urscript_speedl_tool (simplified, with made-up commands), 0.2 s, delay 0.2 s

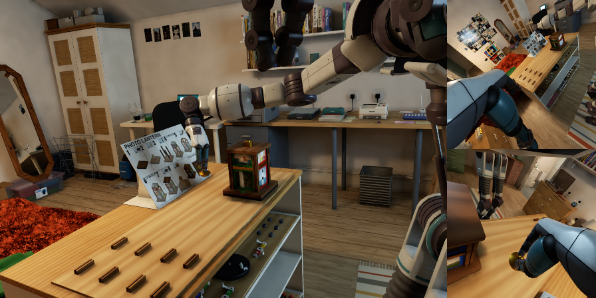R -114 412 1313, -1 100 1, 13 1 -99, 0, tips 22 45 152, 24 73 154, 9 55 81. L 95 -4 292, 0 100 0, 59 0 -81, 119, tips 22 14 152, 30 -130 154, 6 -130 154. Base. Camera 568, -2 25 97, 100 8 0

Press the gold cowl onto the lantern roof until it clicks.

right: speedl(in_tool([0.091, -0.020, -0.155, 0.00, 0.00, -0.23]), a=5)
right: rq_move(255)
right: set_thumb([0.000, 0.005, 0.000])
right: set_index([0.000, -0.011, 0.000])
right: set_middle([0.000, 0.000, 0.000])
left: speedl(in_tool([0.000, 0.000, 0.000, 0.00, 0.00, 0.00]), a=5)
left: rq_move(0)
left: set_thumb([0.000, 0.000, 0.000])
left: set_index([0.000, 0.000, 0.000])
left: set_middle([0.000, 0.000, 0.000])
set_base([0.000, 0.000, 0.00])
